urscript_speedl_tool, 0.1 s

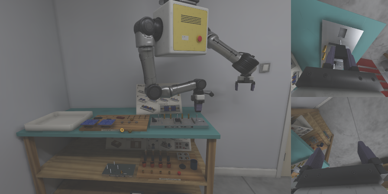R 782 189 1085, 0 100 0, 93 0 -37, 94. L 362 289 940, -1 100 0, -4 0 -100, 26. Base. Camera 1228, -1 20 98, 100 4 0

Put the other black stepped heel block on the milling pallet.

speedl(in_tool([0.000, 0.000, 0.000, 0.00, 0.00, 0.00]), a=5) # right
rq_move(0) # right
speedl(in_tool([0.042, 0.005, 0.152, 0.05, 0.06, 0.13]), a=5) # left
rq_move(255) # left
set_base([0.000, 0.000, 0.00])
